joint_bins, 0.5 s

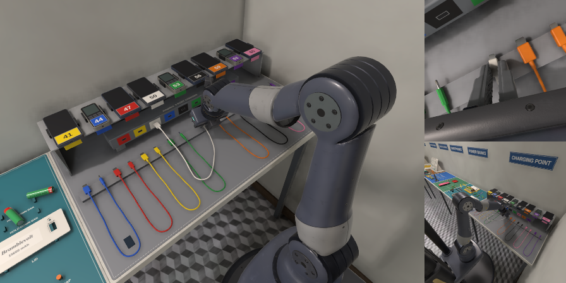R joints 7 19 95 -7 34 12, 555 -72 23, 51 -12 -85, -24 -97 0, 11. Torso joints 324. Base. Camera 59 309 597, 52 -44 -73, -66 -75 -2

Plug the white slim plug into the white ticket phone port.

110 121 99 129 165 128 0 128 128 128 128
